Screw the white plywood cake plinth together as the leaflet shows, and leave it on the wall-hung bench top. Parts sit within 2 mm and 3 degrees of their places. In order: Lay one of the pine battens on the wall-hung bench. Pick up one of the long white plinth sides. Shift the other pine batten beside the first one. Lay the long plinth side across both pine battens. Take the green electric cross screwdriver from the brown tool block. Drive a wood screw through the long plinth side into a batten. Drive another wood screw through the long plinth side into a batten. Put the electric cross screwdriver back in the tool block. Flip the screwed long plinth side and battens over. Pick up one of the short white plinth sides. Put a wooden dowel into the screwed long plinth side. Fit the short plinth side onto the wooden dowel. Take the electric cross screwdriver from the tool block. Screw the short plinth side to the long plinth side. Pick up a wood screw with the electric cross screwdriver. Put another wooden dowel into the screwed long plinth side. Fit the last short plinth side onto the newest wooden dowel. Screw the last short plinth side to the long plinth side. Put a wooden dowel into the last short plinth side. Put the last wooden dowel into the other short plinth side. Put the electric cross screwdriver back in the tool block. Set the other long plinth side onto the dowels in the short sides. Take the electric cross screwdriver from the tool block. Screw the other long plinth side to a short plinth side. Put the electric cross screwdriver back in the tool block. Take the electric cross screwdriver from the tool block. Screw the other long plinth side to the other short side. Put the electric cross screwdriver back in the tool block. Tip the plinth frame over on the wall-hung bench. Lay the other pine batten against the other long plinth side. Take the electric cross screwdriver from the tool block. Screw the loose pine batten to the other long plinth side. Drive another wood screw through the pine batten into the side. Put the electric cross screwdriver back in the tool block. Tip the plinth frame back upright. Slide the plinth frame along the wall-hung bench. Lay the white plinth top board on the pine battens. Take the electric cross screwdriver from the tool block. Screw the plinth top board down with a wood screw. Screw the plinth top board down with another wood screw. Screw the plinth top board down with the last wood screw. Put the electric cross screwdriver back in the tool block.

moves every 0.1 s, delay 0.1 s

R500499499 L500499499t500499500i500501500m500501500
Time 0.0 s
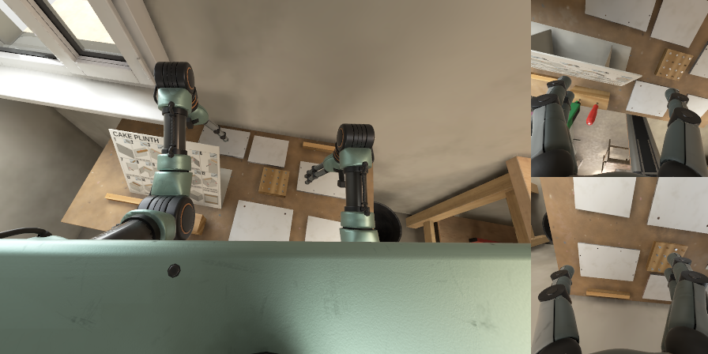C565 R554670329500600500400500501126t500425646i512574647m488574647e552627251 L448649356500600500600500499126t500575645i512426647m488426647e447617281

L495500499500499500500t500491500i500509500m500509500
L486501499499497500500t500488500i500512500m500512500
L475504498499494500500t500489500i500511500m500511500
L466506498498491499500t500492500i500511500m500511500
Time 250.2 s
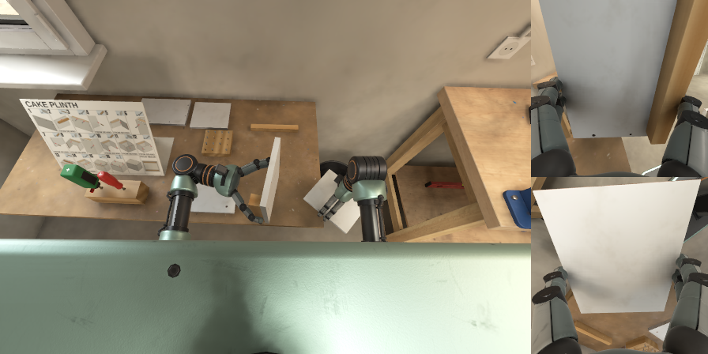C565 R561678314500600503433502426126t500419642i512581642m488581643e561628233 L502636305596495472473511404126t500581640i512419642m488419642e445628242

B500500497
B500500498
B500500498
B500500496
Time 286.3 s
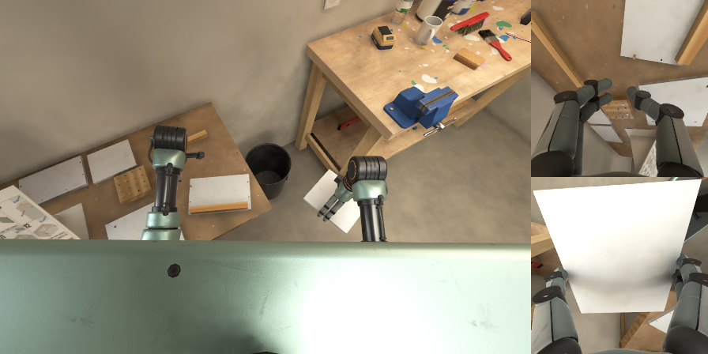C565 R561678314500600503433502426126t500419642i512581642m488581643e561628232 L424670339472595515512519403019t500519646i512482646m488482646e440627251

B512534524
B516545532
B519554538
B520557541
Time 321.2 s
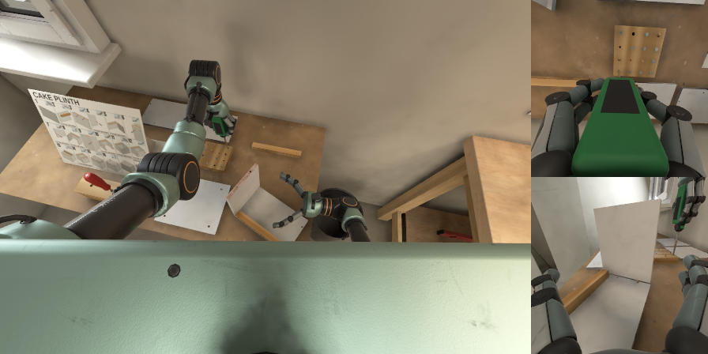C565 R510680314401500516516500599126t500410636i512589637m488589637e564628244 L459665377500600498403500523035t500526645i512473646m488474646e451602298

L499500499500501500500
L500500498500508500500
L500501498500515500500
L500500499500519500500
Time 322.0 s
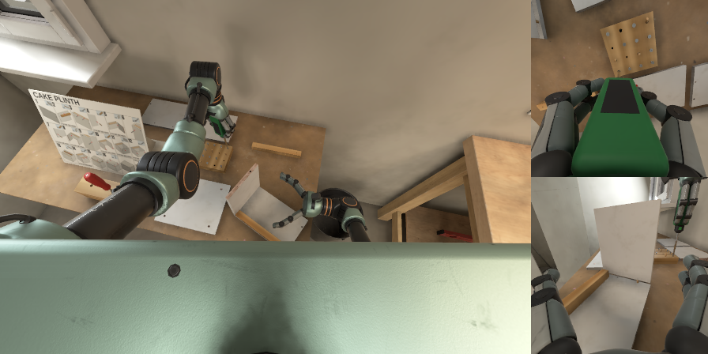C565 R510680314401500516516500599126t500410636i512589637m488589637e564628244 L459666377499600499417500556035t500526645i512473646m488474646e451602299

L499500499500519500500
L499500498500519500500
L499500498500519500500
L500500499500519500500
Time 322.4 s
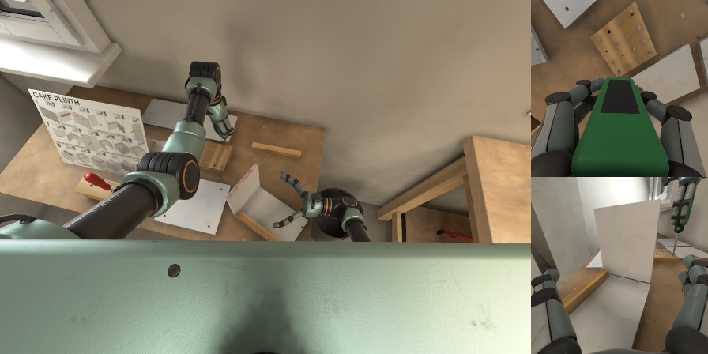C565 R510680314401500516516500599126t500410636i512589637m488589637e564628244 L458666377499600499437500577035t500526645i512473646m488474646e451602299

L500500499500519500500
L500499499500519500500
L499499499500519500500
L499500499500519500500
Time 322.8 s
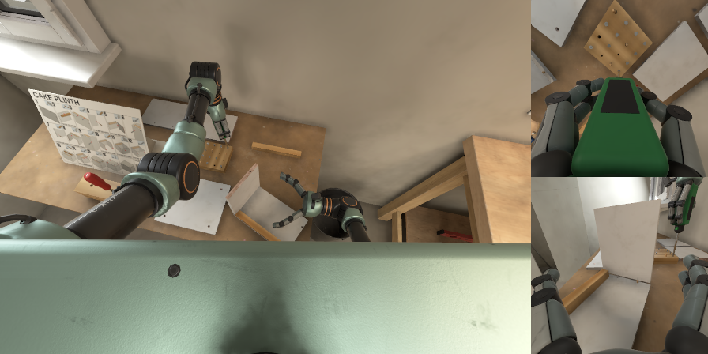C565 R510680314401500516516500599126t500410636i512589637m488589637e564628244 L458666378499600500461500592035t500526645i512473646m488474646e451602299

L499499499500518500500
L499499498500511501500
hold
L500499498500500500500
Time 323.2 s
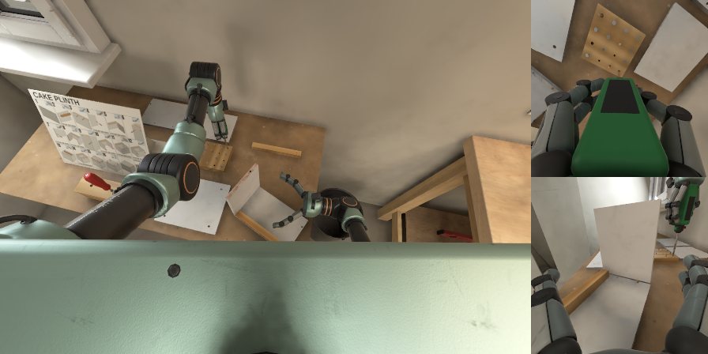C565 R510680314401500516516500599126t500410636i512589637m488589637e564628244 L458666378498600500481499598035t500526645i512474646m488474646e451602298

hold
hold
hold
hold
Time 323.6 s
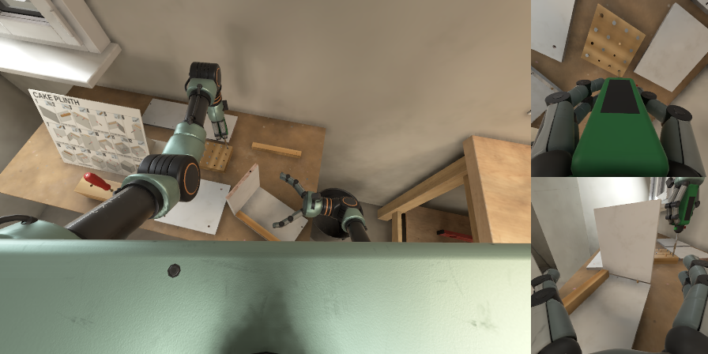C565 R510680314401500516516500599126t500410636i512589637m488589637e564628244 L458666378498600501480499598035t500526645i512473646m488474646e451603298

hold
hold
hold
hold
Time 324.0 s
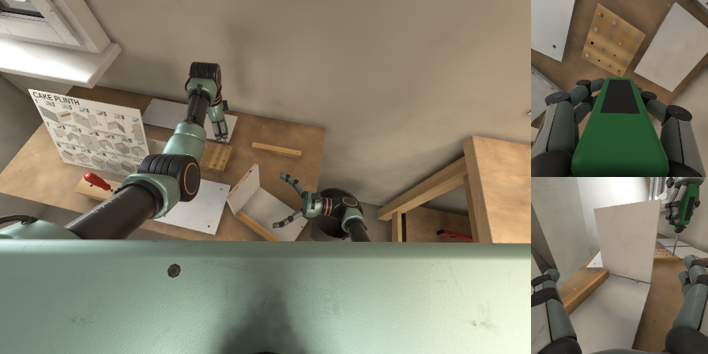C565 R510680314401500516516500599126t500410636i512589637m488589637e564628244 L458666378499600501480499598035t500526645i512473646m488474646e451603298

hold
hold
L499499499500497500500
L500500498500490500500
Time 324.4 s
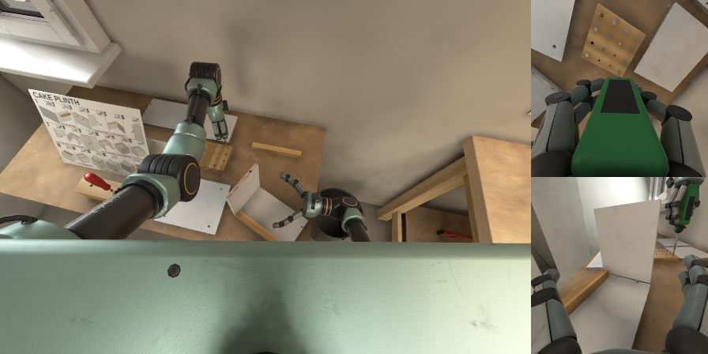C565 R510680314401500516516500599126t500410636i512589637m488589637e564628244 L458666378499600500480499598035t500526645i512473646m488474646e451603298

L500500498500483500500
L500500498499481500500i500530489m500537482
L500500499499481500500
L501500499500481500500
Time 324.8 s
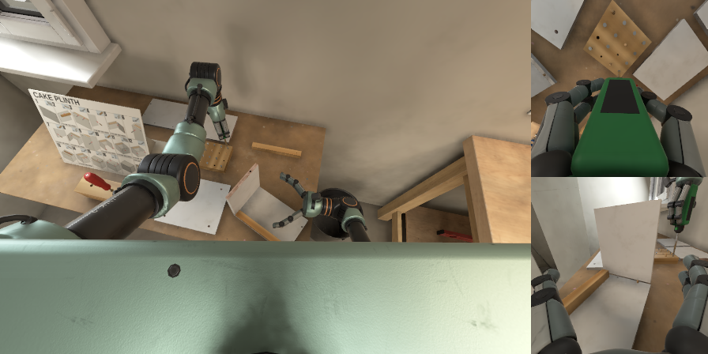C565 R510680314401500516516500599126t500410636i512589637m488589637e564628244 L458666378499600500454500589035t500526645i512473646m488474646e451602299

L501500498500481500500
L501500498500481500500
L500500498500482500500
L500500499500481500500
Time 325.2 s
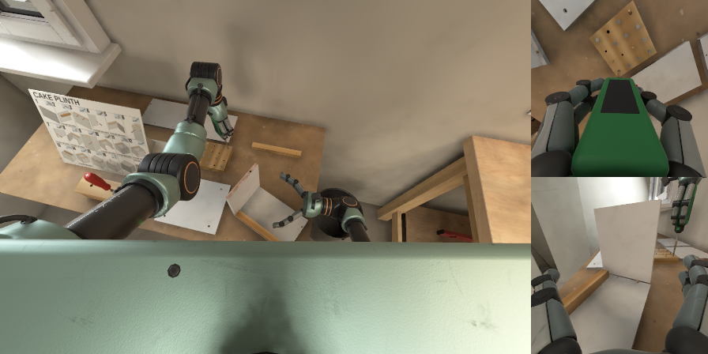C565 R510680314401500516516500599126t500410636i512589637m488589637e564628244 L459666378499600500434499575035t500526645i512473646m488474646e451602299

L500500499500481500500
L500500499500481501500
L500500498500485501500
L500500499500493500500
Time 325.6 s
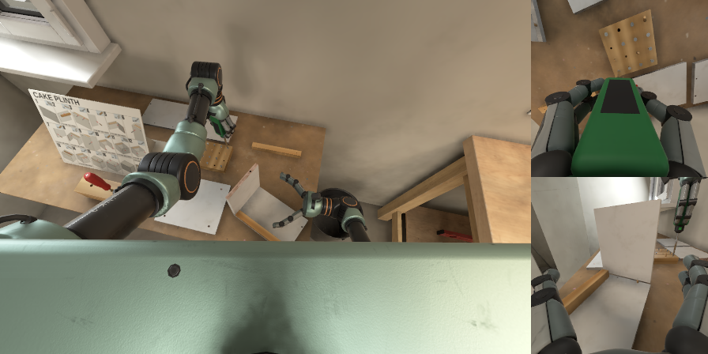C565 R510680314401500516516500599126t500410636i512589637m488589637e564628244 L459666377498600499415499553035t500526645i512473646m488474646e452602299

L500500499
hold
L500500499500500500500
hold
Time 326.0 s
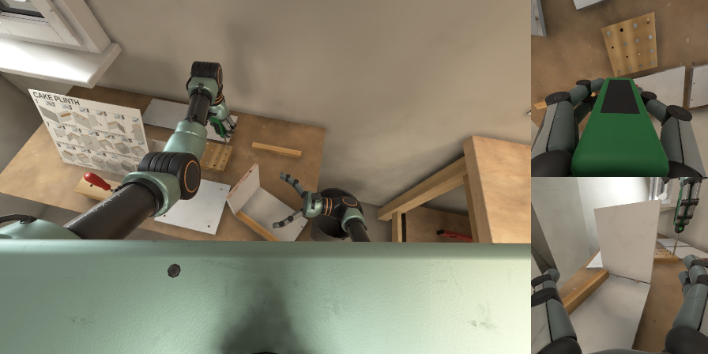C565 R510680314401500516516500599126t500410636i512589637m488589637e564628244 L459666377498600499414499551035t500526645i512473646m488474646e452602299

hold
hold
hold
L499497498
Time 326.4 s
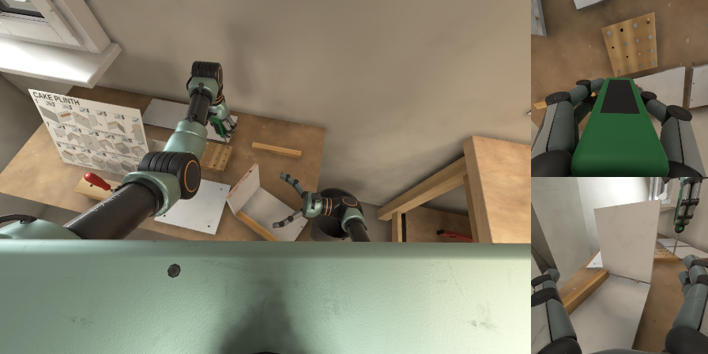C565 R510680314401500516516500599126t500410636i512589637m488589637e564628244 L459666377498600499414499551035t500526645i512473646m488474646e452602299

L499493499
L499488500
L499483500
L500481499
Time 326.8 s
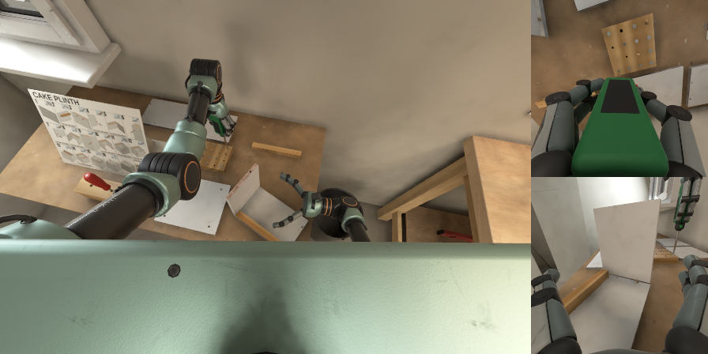C565 R510680314401500516516500599126t500410636i512589637m488589637e565628244 L459664377498600499414499551035t500526645i512473646m488474646e452602298

L500481498
L499484499
L499487500
L499490500
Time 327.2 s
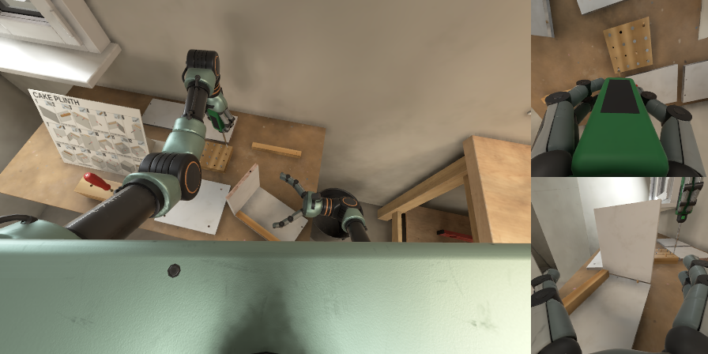C565 R510680314401500516516500599126t500410636i512589637m488589637e564628244 L459657377498600499414499551035t500526645i512473646m488474646e452602298

L500492499
hold
L500497498
hold
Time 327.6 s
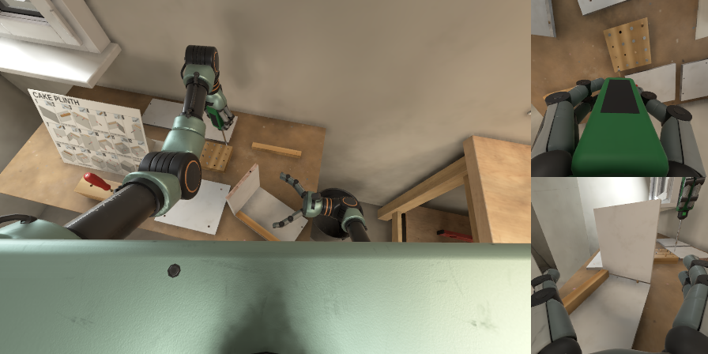C565 R510680314401500516516500599126t500410636i512589637m488589637e564628244 L459655377498600499414499551035t500526645i512473646m488474646e452602299

hold
hold
hold
hold
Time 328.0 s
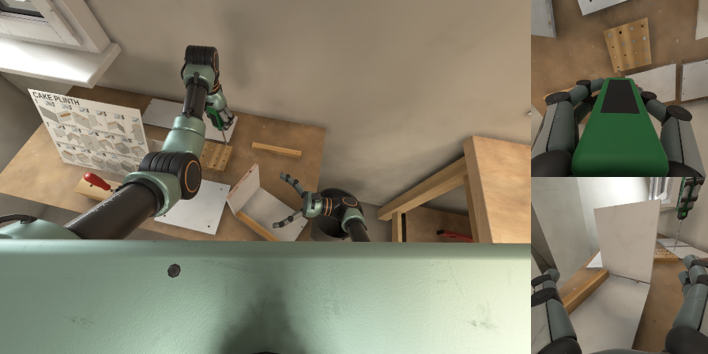C565 R510680314401500516516500599126t500410636i512589637m488589637e564628244 L459655377498600499414499551035t500526645i512473646m488474646e452602299

hold
hold
hold
hold
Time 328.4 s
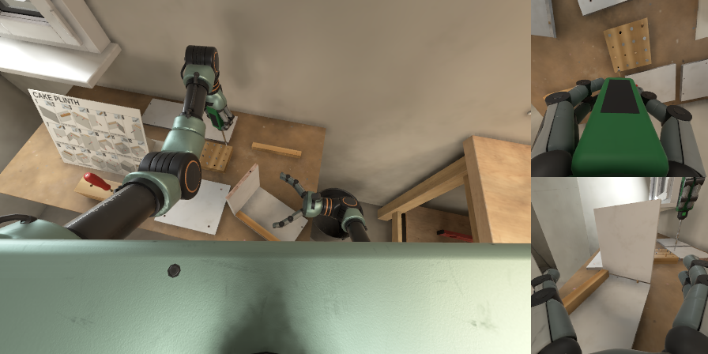C565 R510680314401500516516500599126t500410636i512589637m488589637e564628244 L459655377498600499414499551035t500526645i512473646m488474646e452602299

R502495500500500499500t500505504i500494504m500495504 L494492501500500498500
R505491501500499497500t500512508i500487508m500488508 L487485504500501497500
R507487501499498495500t500513508m500488508 L477477506500502495500
R509482502499498493500t500513506i500488506m500487506 L470474505500502491500
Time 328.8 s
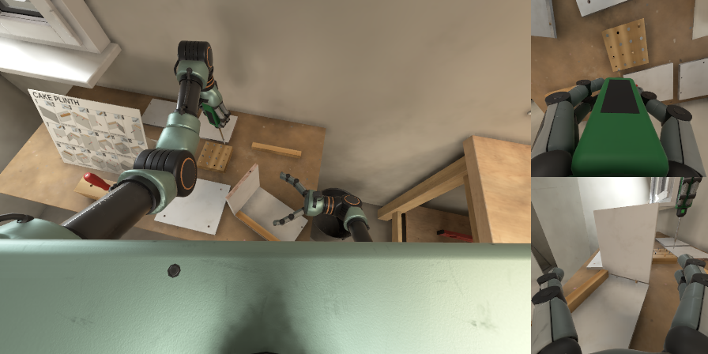C565 R512677315401504515515500599126t500419642i512580643m488581643e566628241 L454651379502600498415503552035t500526645i512473646m488474646e447600301

R511479503499498492500t500510504i500489504m500487504 L463476501500502487500
R512477504499497492500t500507502i500490502m500488502 L462482495501501483500
R513476505499497491500i500487501m500488501 L465487489502501481500
R514475505499497491500t500504500i500488500m500488500 L470491483502500481500
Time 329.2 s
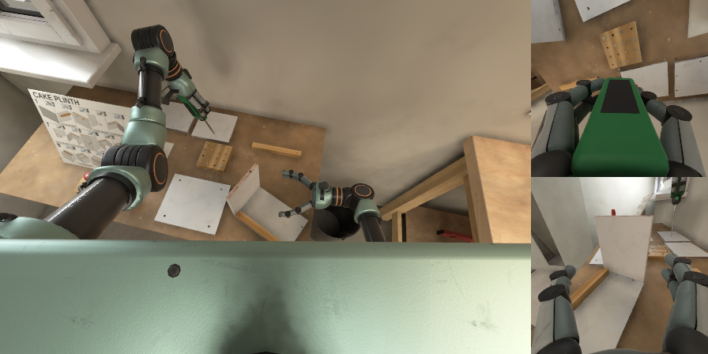C565 R517669316402515511512500599122t500429646i512568647m488567647e570627237 L441643379522598499418519554035t500526645i512473646m488474646e435600301

R514476504498497492500t500507500i500489500m500489500 L478493479502500481500
R514476504498497492500t500510500i500489500m500489500 L482492475502500481500
R513476504499497491500t500510500i500488500m500489500 L486491471502500481500
R514476505499497491500t500509500i500488500m500489500 L490489467501501481500
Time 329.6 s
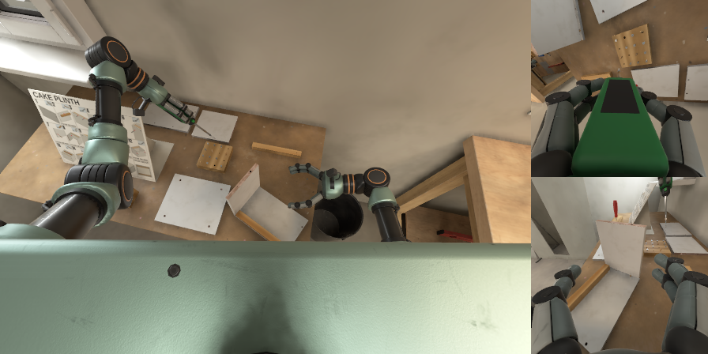C565 R523660319404528507507501600100t500437646i512554647m488554647e576626236 L432641370547588502426539555035t500526645i512473646m488474646e417604293

R513476505499497491500t500508500i500488500m500489500 L496486462500502481500
R514476505499497491500t500508500i500488500m500488500 L501484458499503481500
R514475504499497491500t500509500i500488500m500488500 L507483453498504482500
R514476504499497492500t500510500i500488500m500488500 L511484451497506483500
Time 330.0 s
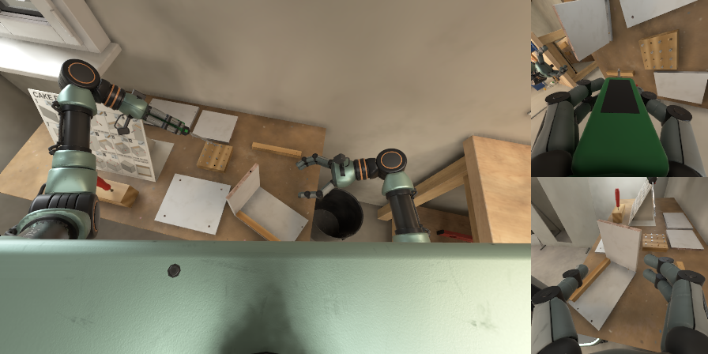C565 R529650321409542502503502600076t500447646i512540647m488540647e583625239 L431635354569572500441557557035t500526645i512473646m488474646e402607278

R514477504499498492500t500510500i500490500m500490500 L515487450496507484500
R514477505498498491500t500510500i500495500m500495500 L517490450494507485500
R513476505498497491500t500509500i500496500m500496500 L519494449493506486500
R513476505499497492500t500511500 L520498450493506487500
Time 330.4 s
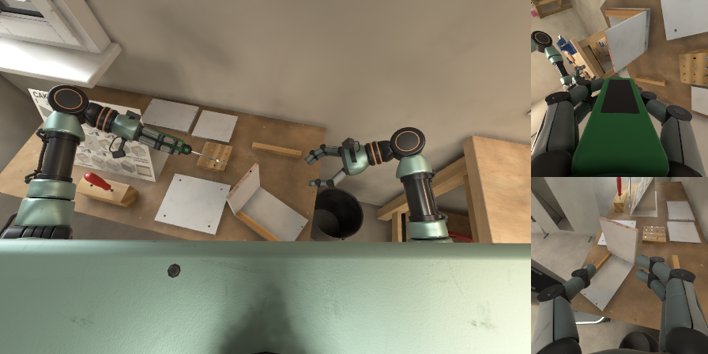C565 R535639324416554497500505600052t500460646i512530647m488530647e590622247 L439630330584553488462573557035t500526645i512473646m488474646e391609258

R514476505499497491500t500501499 L521501448492505487500
R514477504499497491500t500512497i500490497m500490497 L520503449492504488500
R512478503499497492500t500504500i500500499m500499500 L518506452492502489500
R511479503499497493500t500510499i500494499m500494499 L516509456492501490500
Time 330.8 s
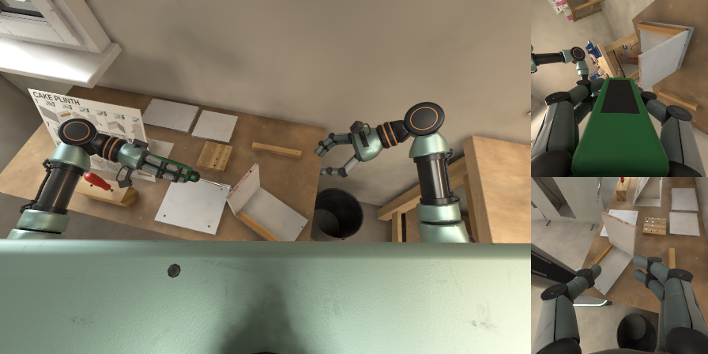C565 R541630326424565493496507600036t500470645i512523645m488524646e593619255 L447631309591535478479584550035t500526645i512473646m488474646e388609243

R509483503499498494500t500501501i500505501m500504501 L513508464493500492500i500530490m500538481
R507487503499498495500 L510507472494499495500
R505491502499499496500i500504501 L507505480496499497500
R503493501 L505503487497499498500
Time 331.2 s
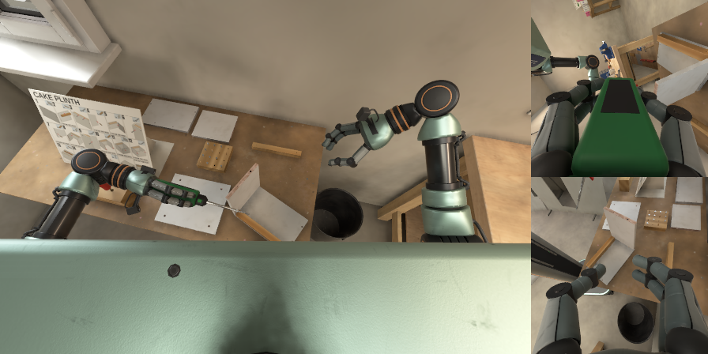C565 R544624328429570490494508599038t500472645i512527646m488527646e594617262 L452634297594525476487590542035t500526645i512474646m488474646e388608233

R502496499500499499500 L503501493499500499500
Rm500501500
L500499498
hold
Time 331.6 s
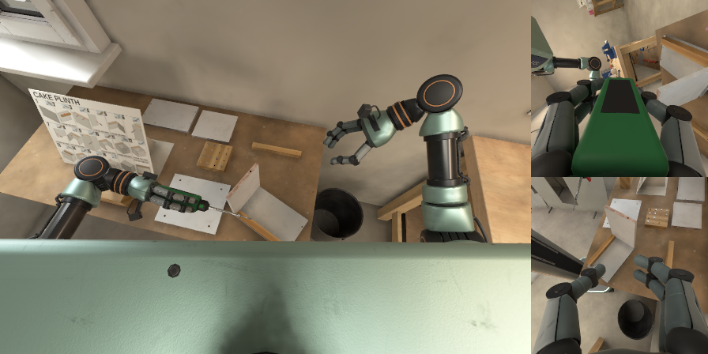C565 R544623328430571489494509599039t500472645i512528647m488528646e594617263 L453635295594524476488591541035t500526645i512474646m488474646e389608231

hold
B500500505
B500499514
B499498525
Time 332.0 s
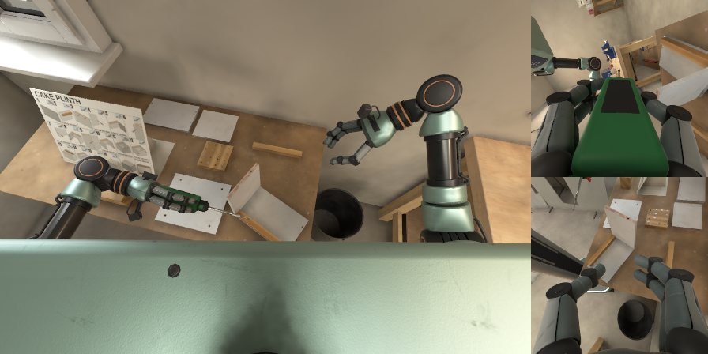C565 R544624328430571489494509599039t500471645i512528647m488528646e593617263 L453635295594524476488590541035t500526645i512474646m488474646e388608231

B499496534
B499496543
B499495552
B499495562
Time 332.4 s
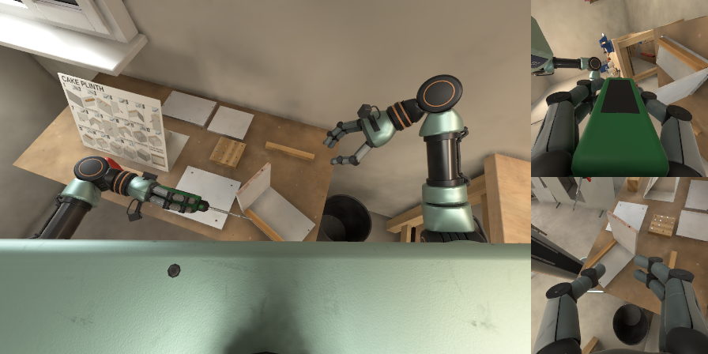C565 R544624328430571489494509599039t500471645i512528647m488528646e594617261 L452635295594524476488590541035t500526645i512474646m488474646e388608233

B498494568
B498494573
B498493577
B499492581
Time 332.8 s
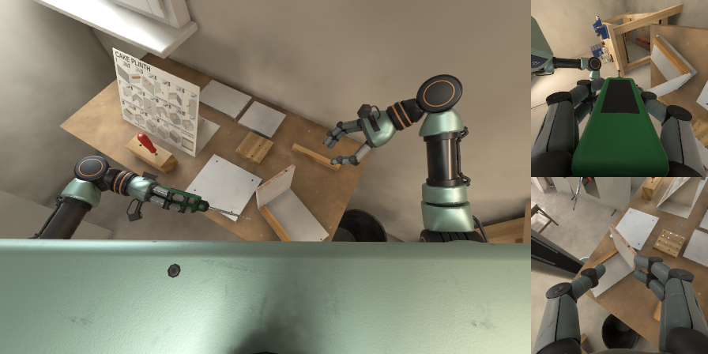C565 R544624328430571489494509599039t500471645i512528647m488528646e594617260 L453635295594524476488591541035t500526645i512474646m488474646e389608234

R501499499 B499492581
B498493581
B498493580
B498493578
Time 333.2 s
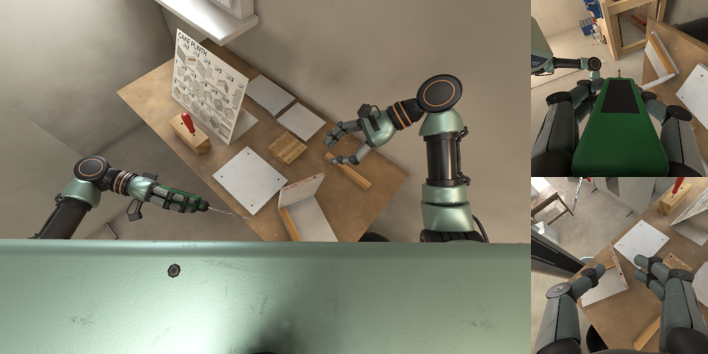C565 R544624328430571489494509599039t500471645i512528647m488528646e593617263 L452635295594524476487591541035t500526645i512474646m488474646e388608231

B499493576
B499494569
B499494565
B499495557
